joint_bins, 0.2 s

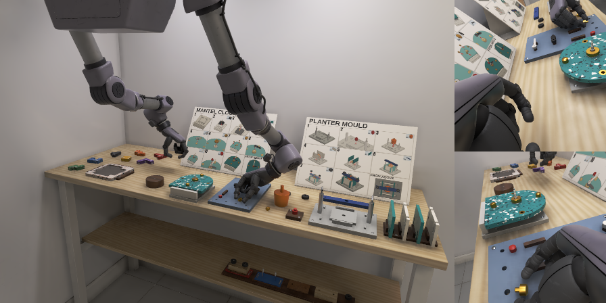R joints 16 14 40 57 -84 -70, 298 -260 24, -60 25 -76, 51 85 -12, 13, tips 15 26 125, 22 65 126, 5 44 74, -11 40 66, -27 37 59. L joints 14 -6 66 30 -76 -69, 437 109 75, -19 -3 -98, -39 92 4, 14, tips 15 -26 108, 23 -66 109, 5 -44 74, -11 -40 66, -27 -38 59. Torso joints 790. Base. Camera -694 -642 511, 88 39 -28, 41 -91 2

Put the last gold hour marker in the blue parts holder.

128 128 128 128 128 128 17 128 132 128 128 123 128 128 128 128 128 128 128 128 128 128 128 128 128 128 128 128 37 128 128 128 128 128 128 128 128 128 128 128 128 128 128 128 128 128 128 128
